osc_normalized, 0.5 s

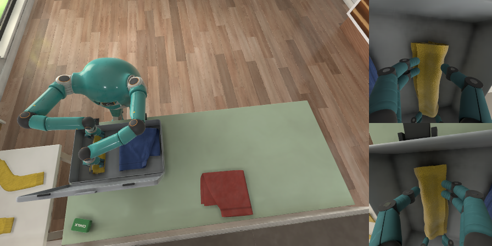R 387 -49 75, 3 -21 -98, -15 97 -22, 42, tips 0 -30 146, 12 30 147, -12 30 147. L 572 -15 74, 5 -20 -98, 16 -97 21, 42, tips 0 30 145, 12 -29 147, -12 -30 146. Base. Camera 804 559 1269, -42 -1 -91, -3 100 0

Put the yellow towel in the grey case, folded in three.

[-0.020, 0.121, -0.005, 0.061, 0.010, 0.001, 0.32, 0.000, 0.000, 0.000, 0.000, 0.000, 0.000, 0.000, 0.000, 0.000, -0.022, 0.125, -0.006, 0.060, 0.011, -0.008, 0.33, 0.000, 0.000, 0.000, 0.000, 0.000, 0.000, 0.000, 0.000, 0.000, 0.000, 0.000, 0.000]
